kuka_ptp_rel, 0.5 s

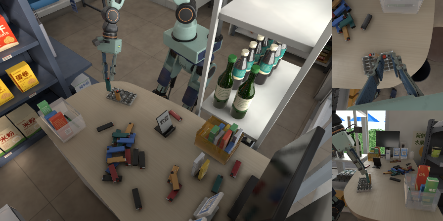R joints 48 25 41 121 1 19 -42, 529 -29 130, 38 21 -90, 47 -88 -1, 22. Torso joints 383. Base. Camera 874 769 866, -43 -47 -77, -74 67 0

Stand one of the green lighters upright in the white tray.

PTP_REL {A1 -2.99, A2 2.67, A3 -3.20, A4 1.29, A5 -0.62, A6 -5.48, A7 2.18}
GRIP(13.5)
